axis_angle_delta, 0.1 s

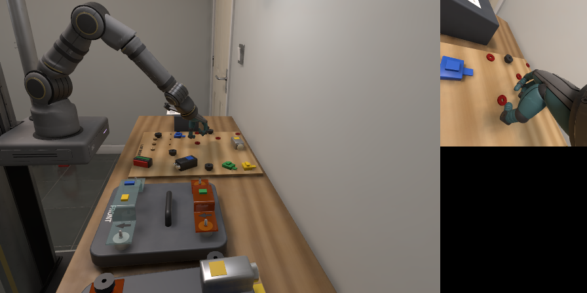R 542 48 37, 0 0 -100, 83 56 0, 19, tips 14 17 90, 14 61 91, 5 37 63. Base. Camera 478 -911 424, 14 90 -40, 99 -14 5

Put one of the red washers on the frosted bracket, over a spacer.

position: -0.1 0.0 -1.5; rotation: 0.93 0.37 0.00 0.5; gripper: 2.0; thumb: 0.0 0.0 0.0; index: 0.0 0.0 0.0; middle: 0.0 0.0 0.0
base: 0.0 0.0 0.0
